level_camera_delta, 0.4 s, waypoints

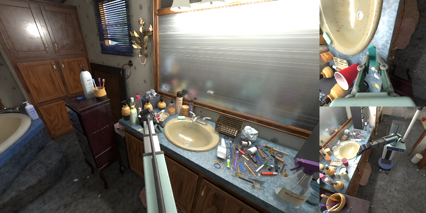R -9 643 815, 35 87 33, -44 47 -77, 17. Base. Camera 749, 0 46 89, 100 0 0

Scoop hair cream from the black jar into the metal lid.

R501501499500500499483 B500500500
